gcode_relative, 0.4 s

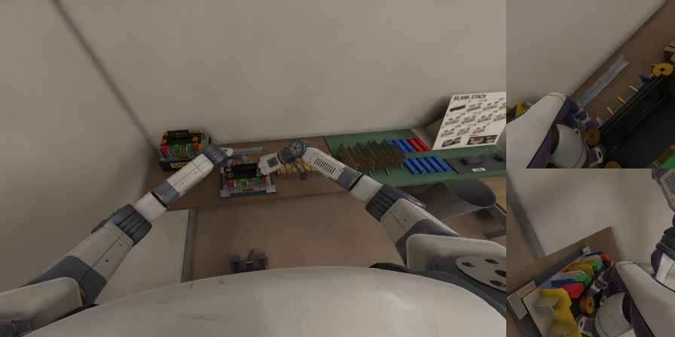R 570 -111 103, 41 14 -90, -31 95 1, 18, tips 15 24 124, 15 71 126, 6 43 69, -10 40 61, -21 39 55. L 629 43 104, 2 -1 -100, -98 19 -2, 15, tips 16 -26 124, 16 -68 125, 6 -43 66, -10 -41 59, -22 -40 53. Base. Head -7 53. Camera 123 -8 745, 59 -7 -80, -12 -99 0

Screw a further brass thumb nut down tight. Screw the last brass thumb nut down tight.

T1 G91 G1 X0.0 Y0.1 Z0.2 A0.0 B0.2 C13.0 S7.0
T1 M100 (thumb) 0.1 4.5 0.0
T1 M100 (index) -0.1 -2.6 0.2
T1 M100 (middle) 0.0 -0.1 2.2
T1 M100 (ring) 0.0 -0.1 1.4
T1 M100 (little) 0.2 0.0 1.3
T2 G91 G1 X0.4 Y0.0 Z0.1 A0.1 B-0.2 C12.7 S9.7
T2 M100 (thumb) -0.1 -3.5 -0.3
T2 M100 (index) 0.5 4.2 -1.2
T2 M100 (middle) 0.0 0.3 2.1
T2 M100 (ring) 0.0 0.5 3.0
T2 M100 (little) 0.0 0.5 3.0
